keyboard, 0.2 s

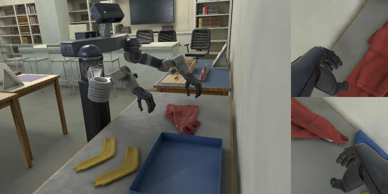R -21 479 1187, 0 100 0, 95 0 -32, 40, tips 15 20 125, 21 74 126, 4 74 125, -12 75 122, -28 76 109. L 277 475 1383, 1 100 4, -77 -2 63, 40, tips 15 -19 125, 21 -75 125, 4 -74 125, -13 -75 122, -28 -77 109. Base. Camera 599, -2 32 95, 100 5 0

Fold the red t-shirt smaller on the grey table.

L> d9 f5 w29 k1 q7 x1
